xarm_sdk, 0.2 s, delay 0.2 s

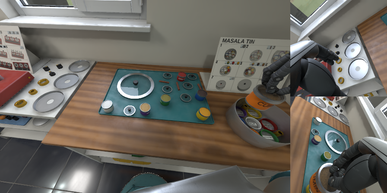R 280 -368 308, 3 3 -100, 73 68 5, 6, tips 15 35 124, 23 55 125, 6 57 124. L 386 416 399, 0 0 -100, -100 0 0, 96, tips 15 12 123, 21 -106 124, 4 -106 125. Base. Head -11 50. Camera 168 -15 495, 62 -13 -77, -20 -98 0
right.set_servo_cartesian([279.6, -368.4, 307.8, 177.3, -0.1, 133.3])
right.set_gripper_position(53)
right.move_thumb(14.6, 35.2, 123.5)
right.move_index(23.2, 55.3, 125.0)
right.move_middle(5.6, 57.1, 124.2)
left.set_servo_cartesian([386.4, 415.6, 398.5, -179.9, -0.1, -90.1])
left.set_gripper_position(850)
left.move_thumb(15.1, 12.0, 123.1)
left.move_index(21.2, -105.6, 124.2)
left.move_middle(4.1, -106.2, 125.3)
base.move(0.0, 0.0, 0.0)
head.move(-11.4, 50.5)

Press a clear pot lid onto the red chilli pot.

right.set_servo_cartesian([237.8, -459.5, 290.2, 178.0, -0.3, 131.1])
right.set_gripper_position(0)
right.move_thumb(17.1, 47.5, 120.2)
right.move_index(22.0, 49.8, 123.5)
right.move_middle(5.5, 52.1, 122.0)
left.set_servo_cartesian([386.7, 415.5, 398.2, -179.9, 0.0, -90.1])
base.move(0.0, -0.2, 0.0)
